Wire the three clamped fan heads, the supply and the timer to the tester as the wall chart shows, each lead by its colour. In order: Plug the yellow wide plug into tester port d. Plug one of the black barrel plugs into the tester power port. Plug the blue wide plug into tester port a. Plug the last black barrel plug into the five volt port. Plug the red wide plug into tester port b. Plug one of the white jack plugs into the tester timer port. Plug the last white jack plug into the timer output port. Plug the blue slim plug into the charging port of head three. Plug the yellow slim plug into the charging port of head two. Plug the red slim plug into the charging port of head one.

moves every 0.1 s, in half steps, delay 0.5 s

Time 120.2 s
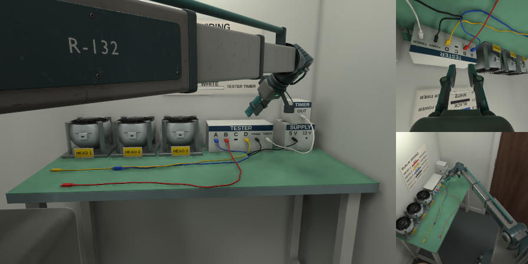C513 R544533472459572556420500440027e552492420

R357530477500454500500
R359532476501452503500
R358534475501454503500
R358534473501454503500
R360534470499456502500
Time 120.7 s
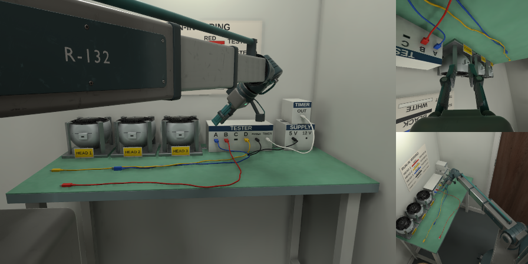C513 R514540468442571539444500417027e534499424

R362534466499458502500
R363536464499460502500
R363536462499462502500
R368536462499462502500
R380534465499466502500
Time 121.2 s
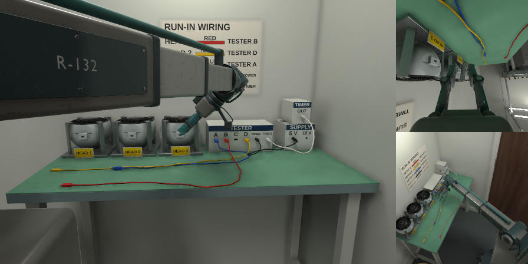C513 R484546463432571519474500404027e513505429

R395530470499470502500
R419522476502478501500
R442516483500484500500
R466508489500490500500
R485504495
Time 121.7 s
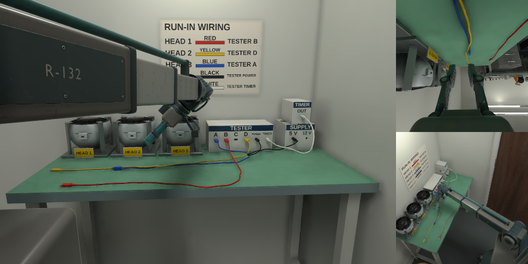C513 R456554455429570498502500400027e489512433

hold
hold
hold
hold
hold
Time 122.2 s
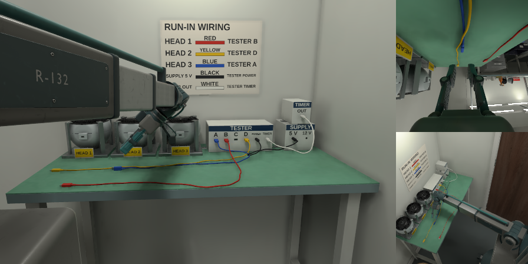C513 R439558451430570487518500402027e474516434

R493512497500506500488
R484526493500512500500
R478542490500514500500
R480552491500514500500
R487552494
R495550498
R498538499
R500528500
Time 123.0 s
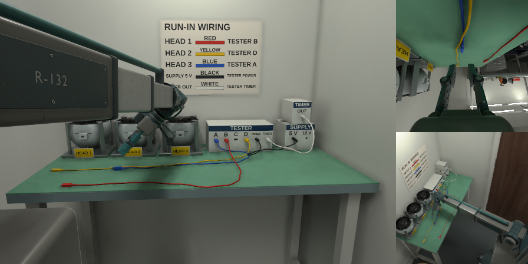C513 R438560450429570488517500401024e473517433

R500518500
hold
hold
R500502500500502500485
hold
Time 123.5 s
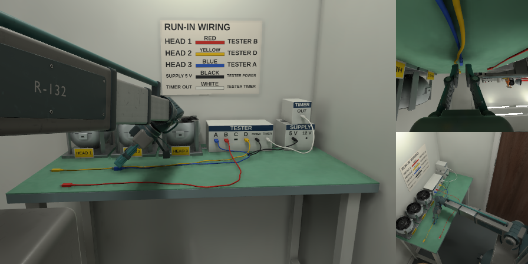C513 R435570449429570492511500401015e471526429

hold
hold
R501502498
hold
hold
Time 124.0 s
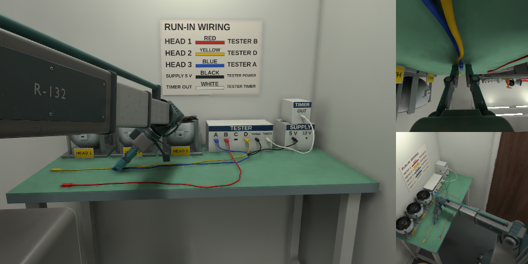C513 R435572449428569493510500401015e471528429

hold
R503480499498500499500
R508460501494504499500
R518452508486514498500
R529462513477522498500
R537472519471530500500
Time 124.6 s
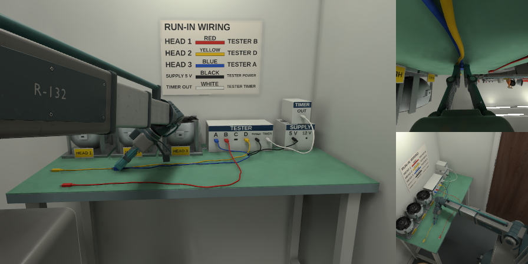C513 R435572449428569493510501400007e471528429

R541478521468532503500
R541480521467534505500
R542484519467534505500
R540486518466534507500
R540488518466534507500
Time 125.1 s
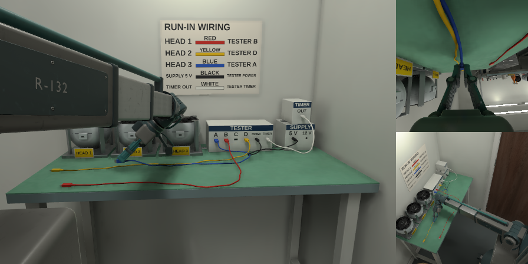C513 R438565450429570493502492400007e473522430

R540490518467534509500
R539492515468534512500
R537494515469536515500
R538496513469536515500
R536496512468534516500
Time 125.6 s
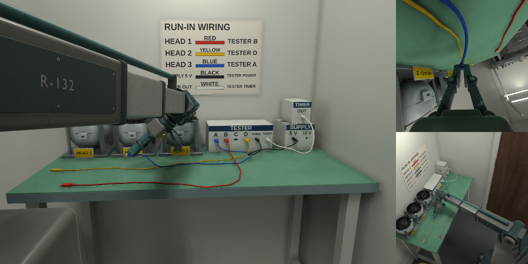C513 R446562454425566495479469407007e482521433

R536496512470534517500
R538496513471534520500
R537496515473534521500
R537496515475534522500
R537496515477534522500
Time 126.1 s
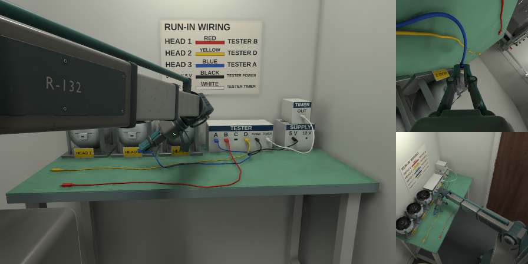C513 R454560458418558500461446425007e492523434

R535496514476536524500
R538496513478536525500
R538496513479536528500
R537494515481534527500
R537494515482534529500
